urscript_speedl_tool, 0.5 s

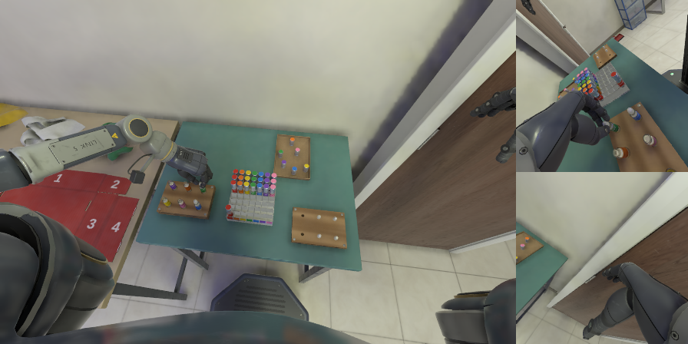R 466 345 299, 0 100 0, 12 0 99, 96, tips 15 -12 123, 21 106 124, 4 106 125, -13 107 122, -28 104 102. L -181 607 329, 0 100 0, -100 0 7, 2, tips 15 -38 124, 24 -57 126, 6 -54 125, -10 -43 56, -22 -41 51. Base. Head 7 59. Camera 1555, 0 86 51, 100 0 0

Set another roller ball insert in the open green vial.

speedl(in_tool([0.000, 0.000, 0.000, 0.00, 0.00, 0.00]), a=5) # right
rq_move(0) # right
set_thumb([0.000, 0.000, 0.000]) # right
set_index([0.000, 0.000, 0.000]) # right
set_middle([0.000, 0.000, 0.000]) # right
set_ring([0.000, 0.000, 0.000]) # right
set_little([0.000, 0.000, 0.000]) # right
speedl(in_tool([0.000, 0.000, 0.000, 0.00, 0.00, 0.00]), a=5) # left
rq_move(193) # left
set_thumb([0.000, 0.017, 0.000]) # left
set_index([0.000, -0.018, -0.001]) # left
set_middle([0.002, -0.027, 0.002]) # left
set_ring([0.000, 0.003, 0.012]) # left
set_little([-0.001, 0.002, 0.009]) # left
set_base([0.000, 0.000, 0.000])
set_head([0.00, 0.00])
